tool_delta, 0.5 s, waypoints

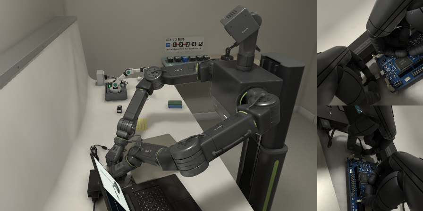R -183 767 906, -2 100 -5, -49 -6 -87, 0, tips 15 32 90, 15 47 91, 6 37 62, -8 34 56, -17 33 50. L -175 770 834, -9 99 7, 99 8 14, 2, tips 15 -28 90, 15 -47 91, 6 -37 55, -9 -35 49, -18 -34 44. Base. Camera 1525, 0 44 90, 100 -1 0

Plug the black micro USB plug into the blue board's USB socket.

R500499505500500500502t499496502i499502502m500500499r500500500l499500501 L511500502500500500498t501496498i501504498m500500500r500500500l500500500 B500500500
